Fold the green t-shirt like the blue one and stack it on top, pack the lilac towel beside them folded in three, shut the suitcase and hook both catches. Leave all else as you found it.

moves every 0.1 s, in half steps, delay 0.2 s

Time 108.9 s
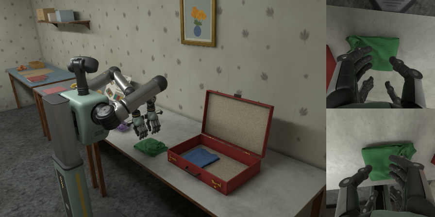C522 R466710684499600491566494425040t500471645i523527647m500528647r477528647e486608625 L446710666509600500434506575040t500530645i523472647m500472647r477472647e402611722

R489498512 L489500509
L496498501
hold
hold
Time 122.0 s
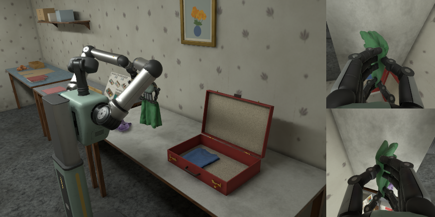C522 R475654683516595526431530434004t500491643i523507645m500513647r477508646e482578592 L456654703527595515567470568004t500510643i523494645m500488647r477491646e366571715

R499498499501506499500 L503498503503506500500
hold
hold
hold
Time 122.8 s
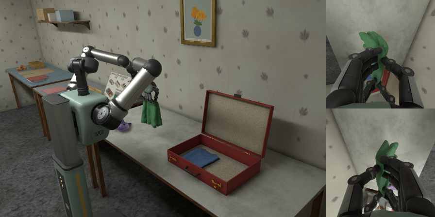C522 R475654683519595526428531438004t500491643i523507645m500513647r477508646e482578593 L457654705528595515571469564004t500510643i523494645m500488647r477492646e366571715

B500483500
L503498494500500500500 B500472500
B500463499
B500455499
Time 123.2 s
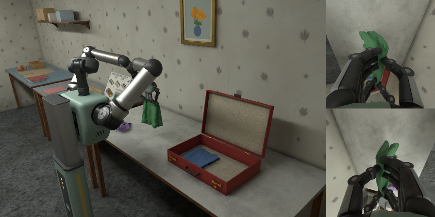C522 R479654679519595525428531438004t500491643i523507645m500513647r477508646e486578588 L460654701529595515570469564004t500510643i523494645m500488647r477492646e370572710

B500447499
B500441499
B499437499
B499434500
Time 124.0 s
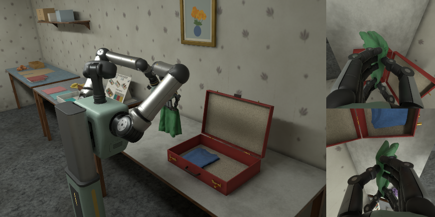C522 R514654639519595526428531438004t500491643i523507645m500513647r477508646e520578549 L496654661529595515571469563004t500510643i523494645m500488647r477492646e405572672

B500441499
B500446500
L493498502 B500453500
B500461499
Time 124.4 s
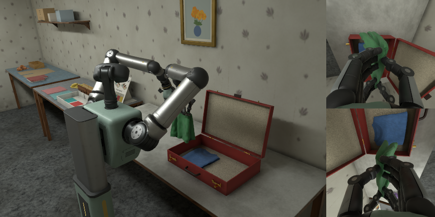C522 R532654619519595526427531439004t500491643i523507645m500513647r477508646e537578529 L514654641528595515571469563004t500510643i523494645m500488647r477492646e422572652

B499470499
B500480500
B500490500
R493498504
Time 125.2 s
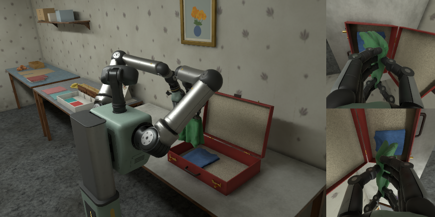C522 R540654609519595526427531439004t500491643i523507645m500513647r477508646e546578518 L522654630529595515571469563004t500510643i523494645m500488647r477492646e431572642

hold
hold
hold
hold
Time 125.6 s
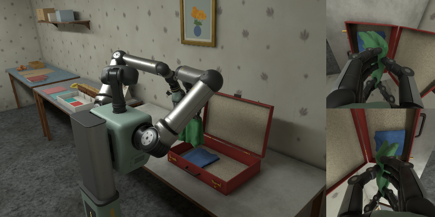C522 R541654608519595526427531439004t500491643i523507645m500513647r477508646e546578518 L523654630528595515571469563004t500510643i523494645m500488647r477492646e432572642

hold
hold
hold
hold
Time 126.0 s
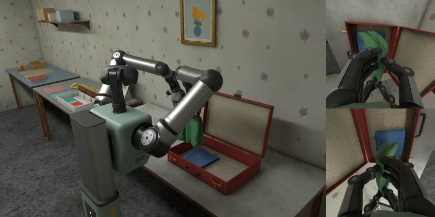C522 R541654608519595526427531439004t500491643i523507645m500513647r477508646e546578518 L523654630528595515571469563004t500510643i523494645m500488647r477492646e432572642

hold
hold
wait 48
R507498501 L506498500
R517498502e494494500 L516498504
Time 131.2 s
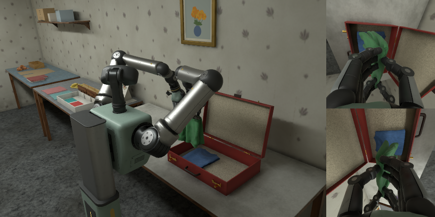C522 R541654608519595526427531439004t500491643i523507645m500513647r477508646e546578518 L523654630528595515571469563004t500510643i523494645m500488647r477492646e432572642

R527500507501500499500e490490499 L527500507501500499500
R536502509e496496501 L536502509
R544504512501500499500e506506506 L543502513
R551504516e510512510 L548504516501498499500
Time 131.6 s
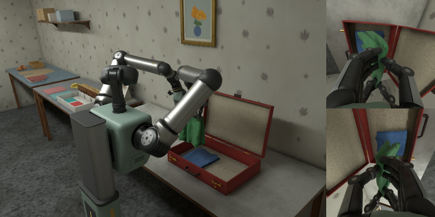C522 R545654610519595526428532439004t500491643i523507645m500513647r477508646e545577518 L527654631529595515571468563004t500510643i523494645m500488647r477492646e436572640

R554508519501500499500 L550508517
R550510520503500497500 L547508520503500497500
R546510522e515524520 L541508523
R539510523 L537510525501500496500
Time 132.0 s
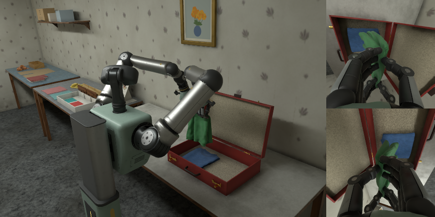C522 R557656614520594527428533439004t500491643i523507645m500513647r477508646e547579520 L538656635529594516570468563004t500510643i523494645m500488647r477492646e445575638

R537512528501500499500 L537514528
R536518532 L536518532
R537526533 L535524533
R536530532 L536532532
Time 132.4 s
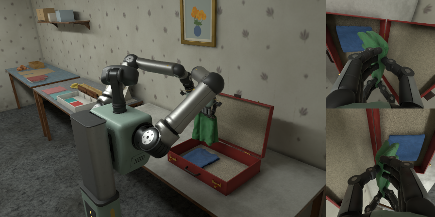C522 R566658620520594528428534439004t500491643i523507645m500513647r477508646e549584526 L547659641531594517570466563004t500510643i523495645m500488647r477492646e452579637

R533536529 L535536530
R530540526 L530540526
R523542519 L522542521
R516544512 L514544514
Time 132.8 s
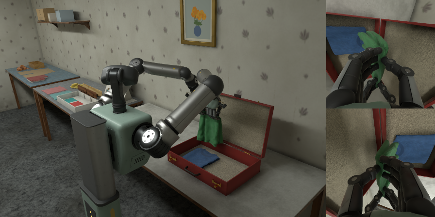C522 R574666627520594528428534439004t500491643i523507645m500513647r477508646e550590534 L556666648531594516570466563004t500510643i523495645m500488647r477492646e459586638

R509550508 L507550510
R504554504 L503554506e520528505
R497548497 L496548499500498500500
R486534486499500501500e508512500 L486534489499500501500
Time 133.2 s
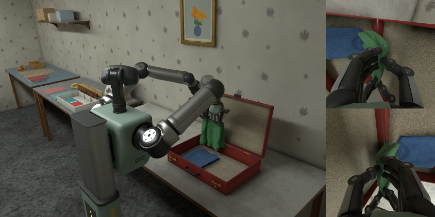C522 R578677630520594528428534439004t500491643i523507645m500513647r477508646e553596537 L559677651531594516570466563004t500510643i523495645m500488647r477492646e463592639

R468524472e507500487 L468524475499500501500
R455520463499500501500 L453518463497500503500
R453518460497500503500 L451518459
R455520463496500504500 L455522463497500503500
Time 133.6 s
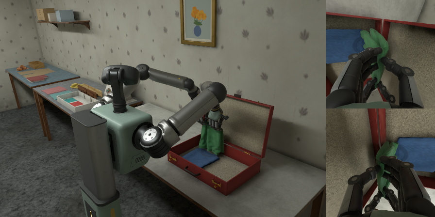C522 R574685627520594527428533439004t500491643i523507645m500513647r477508646e555596534 L555685648530594516570467563004t500510643i523495645m500488647r477492646e461592642

R461528465496500504500 L460530467496500504500
R464534468496500504500 L465534470496500504500
R467536471496500504500 L467536471496500504500
R465538472497498506500 L465536472496500504500
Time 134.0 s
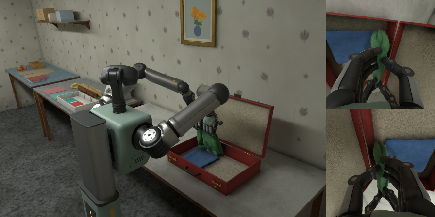C522 R565690619517595525427529438004t500491643i523507645m500513647r477508646e557598530 L546690640527595513571470564004t500510643i523495645m500488647r477492646e458593645

R467538474497500506500 L467536474497500506500
R468538472496500504500 L468538472497500506500e507514504
R467538471496500504500 L468540472496502504500e506514506
R467538471496500504500 L467538474496502504500e504516507
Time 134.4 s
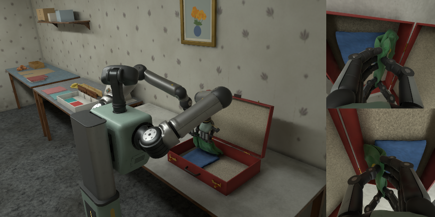C522 R559698614514596523427526437004t500491643i523507645m500513647r477508646e559601529 L540698635525596511572474565004t500510643i523495645m500488647r477492646e458595647

R467536474494500506500 L467536474494500506500e506518508
R468536472494500506500 L465536472494500506500
R468538472494500506500 L467536474494500506500
R467538471494500506500e504516504 L468538472494500506500t500493498
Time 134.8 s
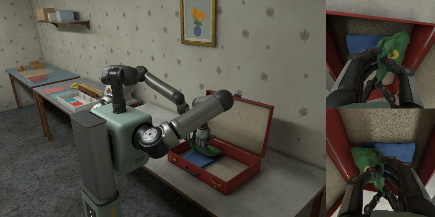C522 R551707607510598519426520436004t500492643i523507645m500513647r477508646e561605529 L532708628520598507573480565004t500510643i523495645m500488647r477492646e459599649

R465536472494500506500 L467536471494500506500
R467534474494498506500 L467534471494500506500
R471530475493498507500 L471530475493500507500i500502500r500503499
R477524478495500509500 L477524481493502507500m500508497
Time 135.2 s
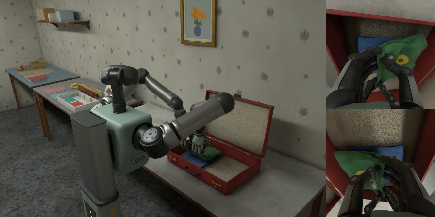C522 R544716601506599515425514435004t500492643i523507645m500513647r477508646e562609529 L526716622516599504574486566004t500509643i523495645m500487647r477492646e460603650

R483518483496500507500 L481518485494502506500i500503499
R487512490496500504500 L486512489496500504500t500493497i500503499
R490506493
L494500497
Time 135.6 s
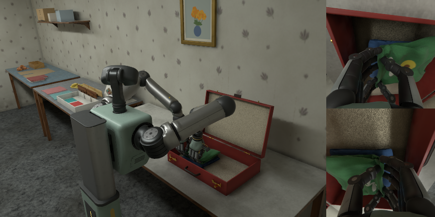C522 R540721597501599511425508434004t500492643i523507645m500513647r477508646e563612530 L521721618511599499575492566004t500509643i523495645m500487647r477492646e461607651

hold
hold
R497498497497500503500 L497498497497500503500
R497498494494500506500 L496498496496500507500
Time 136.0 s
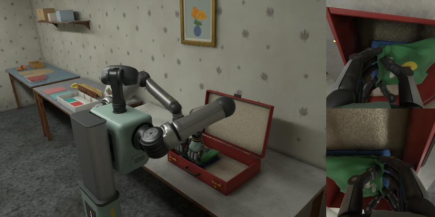C522 R539722597500599510425507434004t500492643i523507645m500513647r477508646e563612530 L520722617511599499575493566004t500509643i523495645m500487647r477492646e461607651

R496498493495500509500 L494500494495500509500
R496498493496500507500 L496500493493500507500
R497498497497500503500
hold
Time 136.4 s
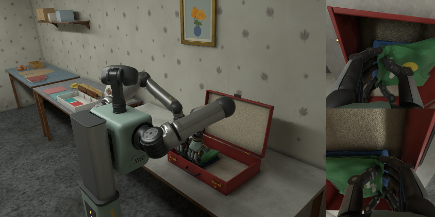C522 R538722596496600507425501434004t500492643i523507645m500513647r477508646e564612530 L520722617506600495575499566004t500509643i523495645m500487647r477492646e462608651

hold
hold
R499498499499500501500 L497498500499500501500
R499498499497500503500t500503498i500501500m500494498r500499499 Lt500496498i500499500m500506498r500501499e504496496
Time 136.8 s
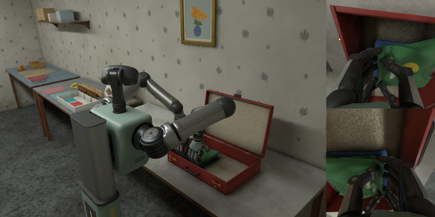C522 R538722595495600506425500434003t500492643i523507645m500513647r477508646e564612530 L520722616505600494575500566004t500509643i523495645m500487647r477492646e462608651

R499498499t500495500i500507501m500501499r500506500 L499496499499500501500t500504500i500492501m500499499r500494500
R499496499499500501500t500487502i500513502m500507500r500511501 L499496499497502503500t500512501i500485501m500493499r500488500
R499496499497500503500t500486502i500513501m500508500r500512501 Lt500514502i500485501m500492499r500488501
R500496500497500503500t500487502m500508500 L497498500497500503500t500513502i500490501m500493500
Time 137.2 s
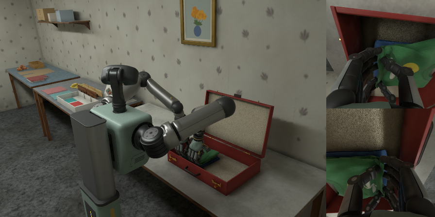C522 R538722595493600505425498434006t500489643i523510646m500513646r477511645e563612530 L520721616504600493575502566007t500511643i523491646m500486647r477489646e462607651

R497498500497500503500t500494501i500504500m500504500 L499496499t500507501
R497498500 L500496500499500501500t500502500m500499500
L500496500499500501500
L499498499
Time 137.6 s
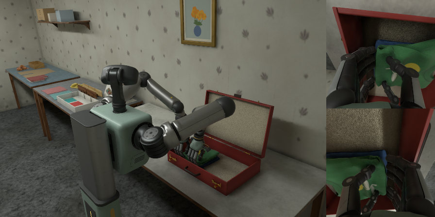C522 R538721595491600503425495434026t500477645i523521646m500521647r477521646e563612531 L520721616502600491575504566026t500523645i523480647m500479646r477479647e462607651

hold
hold
R497492497 L496492499
R496484496 L494486497
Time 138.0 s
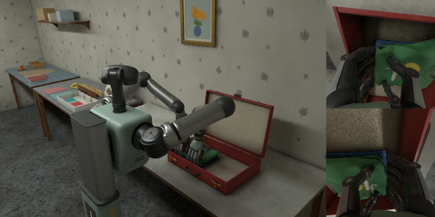C522 R538721595491600503425495434027t500477645i523521646m500521647r477521646e563612531 L520721616501600490575505566026t500523645i523479647m500479646r477479647e462607651

R493476496 L494478494
R491472495 L493472493
R490472493 L491470495501500499500
R490472493503500497500 L490470493503500497500
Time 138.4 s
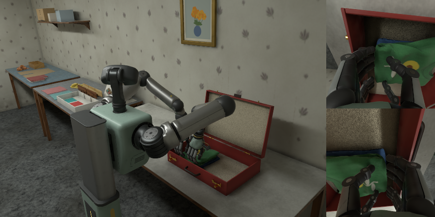C522 R537717595491600503425495434027t500477645i523521646m500521647r477521646e563610529 L519717615501600490575505566026t500523645i523479647m500479646r477479647e461605651

R490470493504500496500 L490470493504500496500
R491470492504500496500e494478489 L491472492504500496500
R493476493503500497500 L493478493503500497500
R493484496501500499500 L493482496503500497500
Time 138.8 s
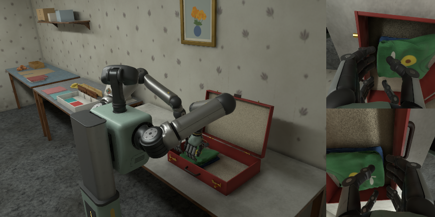C522 R536711593494600505425499434027t500477645i523521646m500521647r477521646e563606526 L517711614504600493575501566026t500523645i523479647m500479646r477479647e458600651

R496490499
hold
hold
L499498499
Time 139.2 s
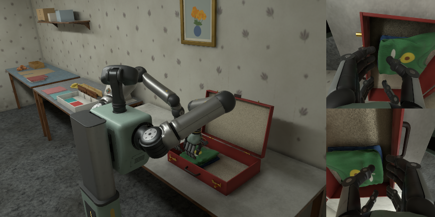C522 R535709593494600506425500434027t500477645i523521646m500521647r477521646e562604525 L517709614506600494575500566026t500523645i523479647m500479646r477479647e457599651

Rt500498500i500502500m500502500r500501500 L499496499t500502500i500498500m500498500r500498500
R496488499499500499500t500495500i500505500m500505500r500505500 L494486503501500501500t500505500i500495500m500495500r500495500
R496474499497500497500t500491500i500509500m500508500r500508500 L490476507503500503500t500509500i500491500m500491500r500492500
R496460499497500494500t500489500i500511500m500510500r500511500 L486462512504500504500t500511500i500489500m500489500r500490500
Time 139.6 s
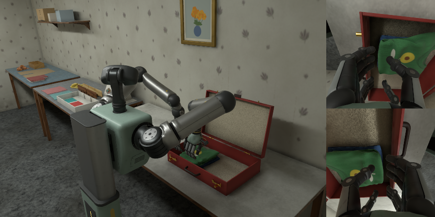C522 R535708593495600505425499434030t500476645i523523646m500523647r477523647e562604525 L517708614505600495575500566029t500524645i523477647m500477646r477477647e457598650

R496452496494500494500t500491500i500509500m500509500r500509500 L482452519504500504500t500510500i500491500m500491500r500491500e481466490
R494450494494500494500 L475450526506500506500
R493452493494500494500 L468454533506500506500
R493460487 L465460542
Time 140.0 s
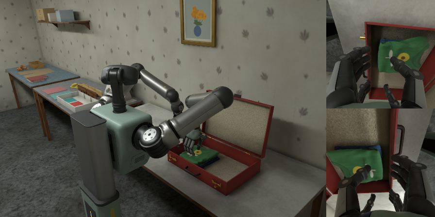C522 R535699592498600502425500434050t500466645i523533647m500533647r477533647e559597525 L513699618502600498575500566050t500535645i523467647m500467646r477467647e452591649

R493468485 L464466552501500501500
R494472480t500499500 L466472559
R494476475 L464476563
R494480469 L465480569e448492517
